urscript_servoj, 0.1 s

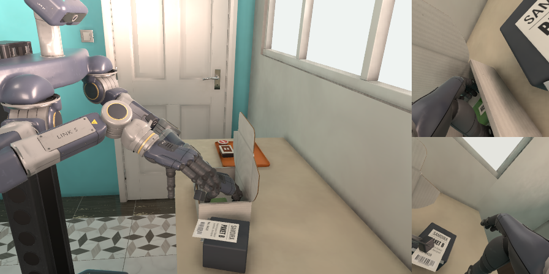R joints 77 88 -78 125 45 -72 63, 489 -299 231, 33 -7 -94, 92 -20 34, 96, tips 15 -12 123, 21 106 124, 4 106 125, -13 107 122, -28 104 102. L joints -19 62 -61 54 9 -100 62, 553 -51 35, -7 37 -93, -98 -19 0, 74, tips 15 -2 125, 22 -91 125, 4 -91 125, -12 -92 122, -28 -92 108. Torso joints 548. Base. Camera 557 -915 599, -6 93 -36, 100 7 2
servoj([1.3505, 1.5305, -1.3625, 2.1804, 0.7904, -1.2571, 1.1001]) # right
rq_move(0) # right
set_thumb([0.015, -0.012, 0.123]) # right
set_index([0.021, 0.106, 0.124]) # right
set_middle([0.004, 0.106, 0.125]) # right
set_ring([-0.013, 0.107, 0.122]) # right
set_little([-0.028, 0.104, 0.102]) # right
servoj([-0.3290, 1.0886, -1.0669, 0.9359, 0.1532, -1.7489, 1.0817]) # left
rq_move(57) # left
set_thumb([0.015, -0.002, 0.125]) # left
set_index([0.022, -0.091, 0.125]) # left
set_middle([0.004, -0.091, 0.125]) # left
set_ring([-0.012, -0.092, 0.122]) # left
set_little([-0.028, -0.092, 0.108]) # left
set_torso([0.548])
set_base([0.000, 0.000, 0.0000])

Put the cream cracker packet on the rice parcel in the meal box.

servoj([1.3513, 1.5276, -1.3665, 2.1813, 0.7858, -1.2555, 1.1010]) # right
servoj([-0.3175, 1.1540, -1.0670, 0.9744, 0.1953, -1.8172, 1.0521]) # left
rq_move(59) # left
set_thumb([0.015, -0.003, 0.125]) # left
set_index([0.021, -0.091, 0.125]) # left
set_little([-0.028, -0.094, 0.108]) # left
set_torso([0.549])
set_base([0.000, 0.000, 0.0001])
